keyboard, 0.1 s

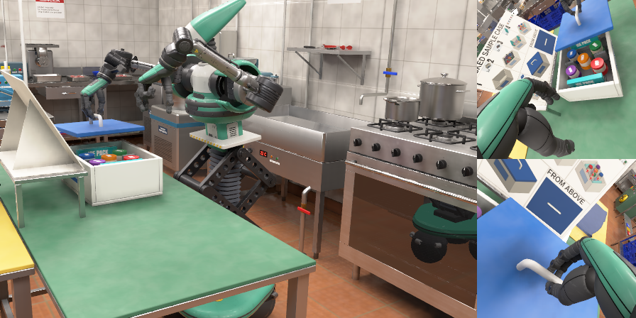R -527 316 1866, 5 100 0, -81 4 -58, 8, tips 15 31 124, 24 54 125, 7 54 126, -10 43 56, -22 42 51. L -235 222 1479, 1 100 0, 89 -1 -45, 71, tips 15 -4 125, 23 -90 126, 6 -89 126, -10 -40 66, -21 -39 59. Base. Camera 548, 1 24 97, 100 -3 0

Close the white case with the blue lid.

R> d14 s18 x8 L> x1
